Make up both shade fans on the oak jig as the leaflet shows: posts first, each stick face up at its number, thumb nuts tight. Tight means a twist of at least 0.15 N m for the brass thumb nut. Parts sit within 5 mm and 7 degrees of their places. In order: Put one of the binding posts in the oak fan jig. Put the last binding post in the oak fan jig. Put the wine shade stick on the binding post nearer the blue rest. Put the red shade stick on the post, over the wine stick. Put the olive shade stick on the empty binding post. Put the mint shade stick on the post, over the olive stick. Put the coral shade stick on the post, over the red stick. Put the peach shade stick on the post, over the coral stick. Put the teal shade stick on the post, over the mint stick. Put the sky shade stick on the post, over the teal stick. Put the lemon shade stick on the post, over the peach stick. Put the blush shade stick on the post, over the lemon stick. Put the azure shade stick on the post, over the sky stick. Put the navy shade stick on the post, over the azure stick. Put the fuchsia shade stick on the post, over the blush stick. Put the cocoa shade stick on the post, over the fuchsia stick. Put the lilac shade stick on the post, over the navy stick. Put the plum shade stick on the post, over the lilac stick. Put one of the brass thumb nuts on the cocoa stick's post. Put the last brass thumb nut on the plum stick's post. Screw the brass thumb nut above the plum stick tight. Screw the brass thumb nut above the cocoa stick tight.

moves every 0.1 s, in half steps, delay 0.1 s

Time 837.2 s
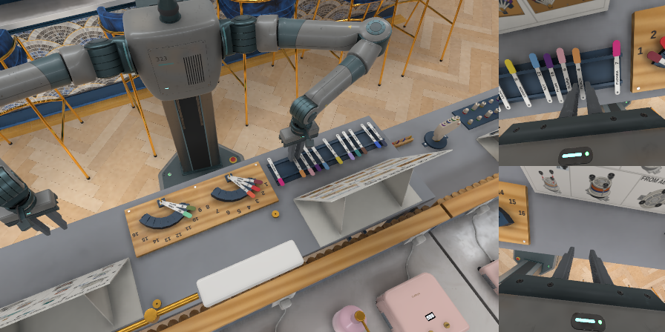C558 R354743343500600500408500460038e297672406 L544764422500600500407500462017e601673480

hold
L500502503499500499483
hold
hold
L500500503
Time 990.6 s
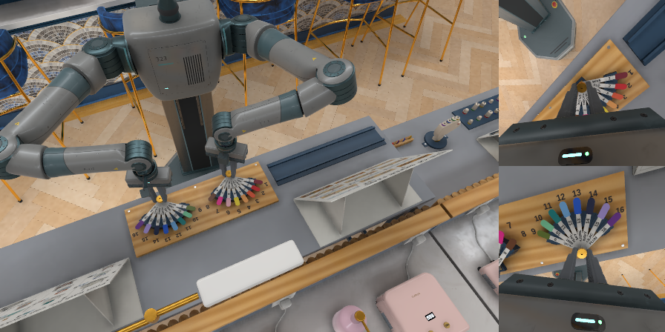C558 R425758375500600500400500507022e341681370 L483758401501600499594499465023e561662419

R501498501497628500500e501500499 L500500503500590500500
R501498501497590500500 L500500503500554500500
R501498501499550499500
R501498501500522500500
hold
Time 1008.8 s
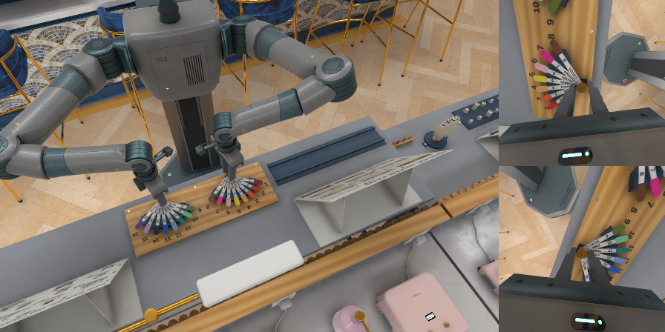C558 R425758375500600500562501421031e341681370 L483758401500600499443501582031e559659419

R501498501500352500500 L501498501500352500500
R501500501500352500500 L500500503501352501500e496494499
R501498501500352500500 L500498503500352503500
R500498503499352499500 L500498503499352501500
R500498503499352499500e499496501 L500498503499352501500
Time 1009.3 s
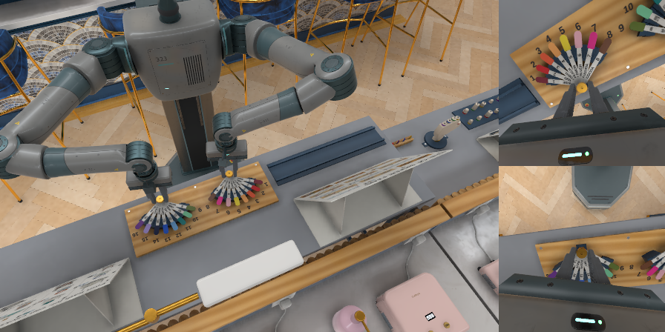C558 R425758375500600500597500524031e342680370 L483758401500600500402500482031e559657419

R500498503500352500500 L500498503500352500500e496494499
R500498503500356500500 L500498503500354500500
R501496501500370500500 L501498501499370501500
R500500503500394500500 L501500501499394501500
R500498503500430500500 L501500501499432501500
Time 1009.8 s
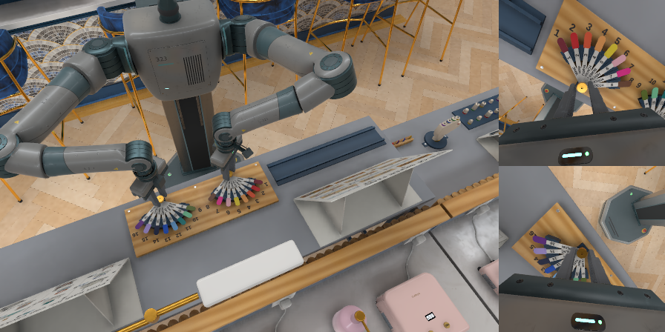C558 R425758375500600500533500594031e341679370 L483758401500600499461500408031e558656419

L500498503500464500500
hold
R501498501500496500487 L500498503500496500487
hold
hold
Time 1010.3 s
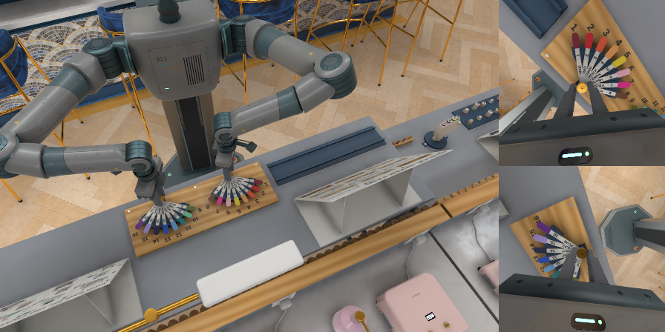C558 R425758375500600500511500599023e341680370 L483758401500600500483500401031e558656419

hold
hold
R501498501500502500495
R501498501500504500500 L500498503500504500500e500496500
R500498503500522500500 L500498503500520500495e497496500
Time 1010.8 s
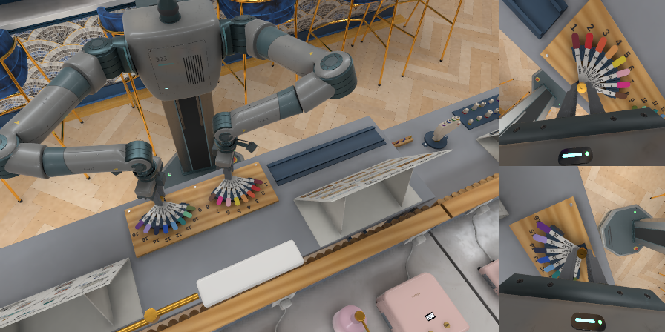C558 R425758375500600501511499599023e341680370 L483758401500600499483499401023e558656419

R500498503497544500500 L500498503500542500500
R500498503497582500500 L500498503500578500500
R501498501497612500500 L500498503500612500500
R501498501500634500500e501502499 L500498503500634500500e501510499
R501498501500644500500 L500500503501644499500
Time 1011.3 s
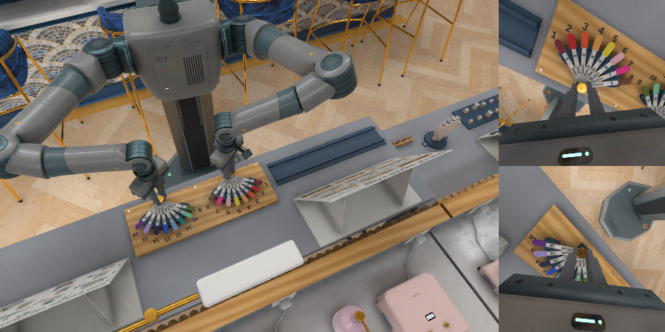C558 R425758375500600500555500583023e341680370 L483758401500600499441499419023e559656419

R501498501500648500500 L500500503501646499500
R501498501499648499500 L500500503501648499500e500508497
R501498501499648499500 L500498503500648500500
R501498501499648499500e503500500 L500498503500648500500
R501498501500648500500 L500498503500648500500
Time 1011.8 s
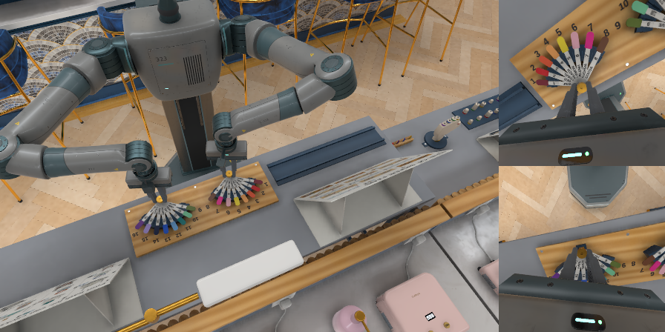C558 R425758375500600500600500495023e341681370 L483758401500600499400500509023e559657419

R501498501500648500500 L500498503501648499500
R501498501500648500500 L500500503501648499500e501508499
R501500501499648499500e503502500 L500500503501648499500
R501500501499648499500 L500500503501648499500
R501500501499648499500 L500500503501648499500
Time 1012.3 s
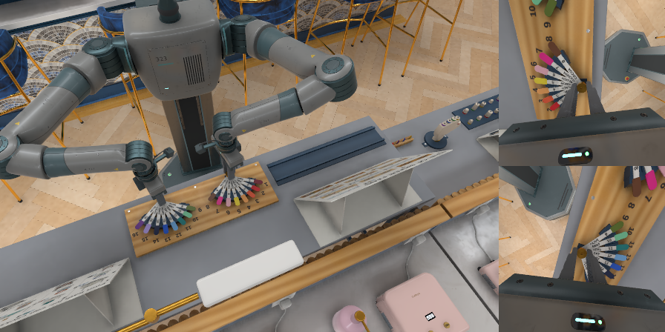C558 R425758375500600500547500412023e341681370 L483758401500600499458501591023e560659419

R501500501500648500500 L500500503501648499500e504512499
R501500501500648500500 L500500503501648499500
R501500501500650500500e501502499 L500500503501650499500e501506499
R501500501499650499500 L500500503501650499500
R501500501499650499500 L500500503501650499500e503504500
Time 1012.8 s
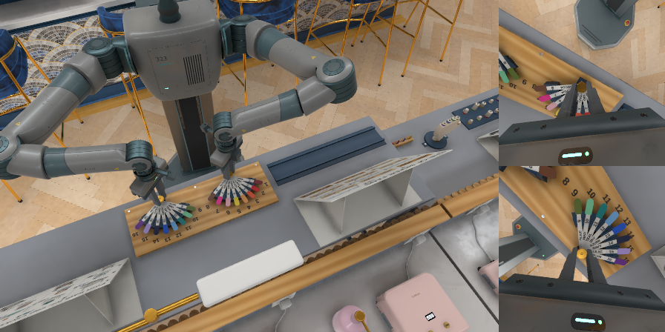C558 R425758375499600500447500415023e341682370 L483758401501600499557501582023e560660419

R501500501499648499500 L500500503501648499500
R501500501500650497500e499502501 L500500503501648499500
R501500501500646497500 L500500503501646499500e501504499
R501500501501624499500 L500500503500624500500
R500500503500596500500 L500500503500594500500
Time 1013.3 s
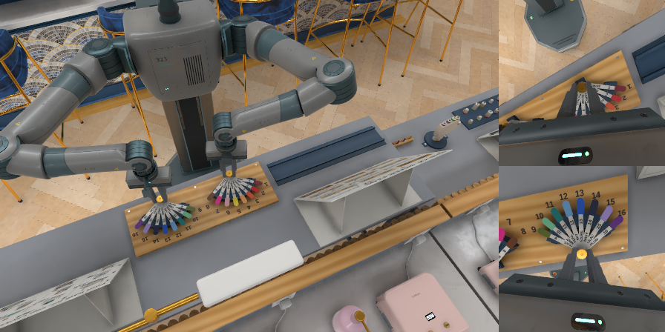C558 R425758375500600500400500501025e341681370 L483758401501600499600499494024e560661419

R501500504500558500500 L500500503500556500500
R501498504500530500492
R503498503500512500504 L500498503500512500493
hold
R501498501
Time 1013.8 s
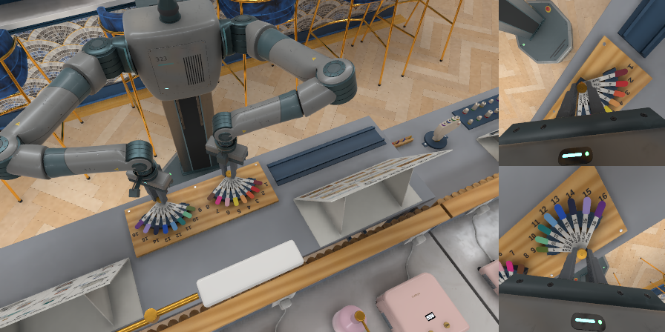C558 R425758375499600500406499534023e341681370 L483758401501600499593499463024e560661419

hold
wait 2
R501498501499520499500
R501498501499540499500
R503498503499556499500
R501498504500558500504
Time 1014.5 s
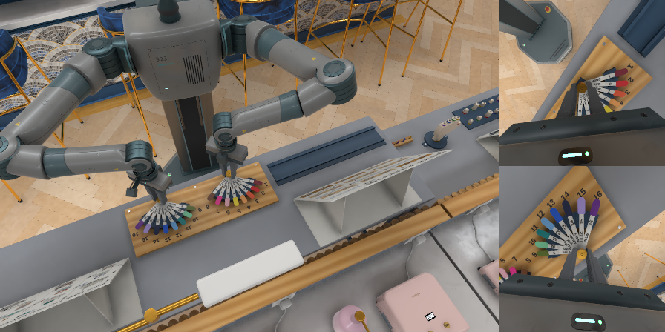C558 R425758375500600500411500547023e341682370 L483758401501600499593499462024e560661419

R503498503500544500500
hold
hold
hold
hold
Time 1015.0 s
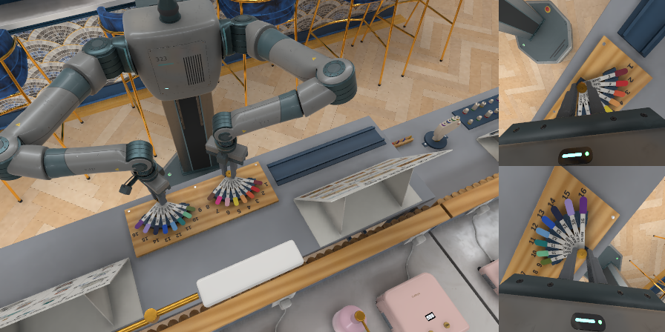C558 R425758375499600500424499565023e342682370 L483758401501600499593499462024e560661419

hold
hold
R501498501499502499510
R501498501499502499508
hold
hold
